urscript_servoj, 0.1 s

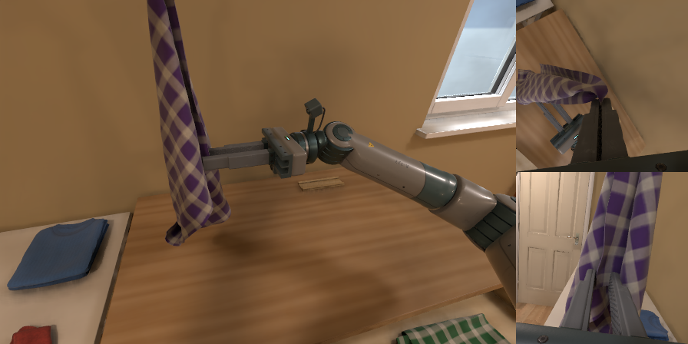R joints 74 39 -64 108 -33 39 -59, 538 42 1188, -16 99 0, 99 16 0, 20. L joints 158 15 -108 74 -55 89 129, 553 53 1492, 57 -6 -82, 78 -25 57, 2. Torso joints 652. Base. Head -6 32. Camera 144 -10 1400, 85 -8 -53, -10 -100 0
servoj([1.2963, 0.6869, -1.1132, 1.8916, -0.5712, 0.6726, -1.0237]) # right
rq_move(215) # right
servoj([2.7659, 0.2703, -1.8887, 1.2931, -0.9642, 1.5495, 2.2542]) # left
rq_move(251) # left
set_torso([0.652])
set_base([0.000, 0.000, 0.0000])
set_head([-0.0987, 0.5515])

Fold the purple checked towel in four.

servoj([1.2964, 0.6857, -1.1140, 1.8932, -0.5719, 0.6696, -1.0221]) # right
rq_move(226) # right
rq_move(255) # left
set_base([0.000, 0.000, 0.0002])
set_head([-0.0987, 0.5543])
